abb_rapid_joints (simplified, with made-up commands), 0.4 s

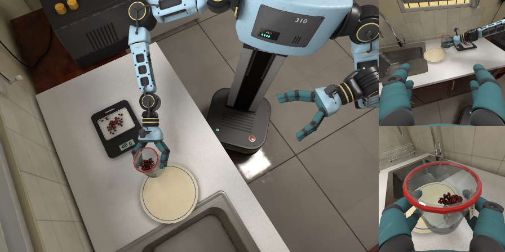R joints 56 71 -80 97 -5 -10 -173, 628 -326 1007, 89 26 -38, 20 -96 -18, 70, tips 19 -42 131, 19 44 131, -19 45 131, -19 -44 131. L joints 19 32 -6 144 -113 80 -94, 413 72 1198, 48 -75 -44, -85 -52 -5, 112, tips 19 66 131, 19 -66 131, -19 -66 131, -19 66 131. Torso joints 781. Camera 790 -138 1895, -35 -10 -93, -27 96 0
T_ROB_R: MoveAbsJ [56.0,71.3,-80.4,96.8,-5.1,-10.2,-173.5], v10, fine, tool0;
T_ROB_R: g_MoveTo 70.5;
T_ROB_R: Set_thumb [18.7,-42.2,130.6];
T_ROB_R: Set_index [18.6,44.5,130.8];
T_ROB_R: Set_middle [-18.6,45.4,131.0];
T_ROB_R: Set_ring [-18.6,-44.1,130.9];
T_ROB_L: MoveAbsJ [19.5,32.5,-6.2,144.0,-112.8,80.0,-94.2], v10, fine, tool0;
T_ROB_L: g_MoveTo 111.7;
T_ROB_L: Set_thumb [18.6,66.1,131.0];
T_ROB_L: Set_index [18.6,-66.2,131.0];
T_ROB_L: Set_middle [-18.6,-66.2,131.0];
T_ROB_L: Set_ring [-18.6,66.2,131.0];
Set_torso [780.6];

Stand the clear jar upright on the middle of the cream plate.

T_ROB_R: MoveAbsJ [66.6,53.1,-93.8,80.7,-21.2,-10.0,-165.2], v300, fine, tool0;
T_ROB_R: g_MoveTo 55.7;
T_ROB_R: Set_thumb [18.6,-23.5,128.7];
T_ROB_R: Set_index [18.6,15.5,126.9];
T_ROB_R: Set_middle [-18.6,15.4,127.0];
T_ROB_R: Set_ring [-18.6,-15.3,126.9];
T_ROB_L: MoveAbsJ [19.4,32.4,-6.1,144.1,-112.7,80.0,-94.2], v10, fine, tool0;
